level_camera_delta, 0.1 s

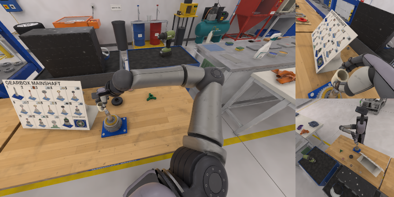R -213 352 276, -35 89 -30, -65 0 76, 23, tips 13 21 104, 20 56 105, 5 58 105, -9 36 47. Base. Head -35 48. Camera 585, 0 74 67, 100 0 0

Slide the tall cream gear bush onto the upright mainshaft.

R506504506500500500486t502523492i498489497m500489496r500499501 E501500
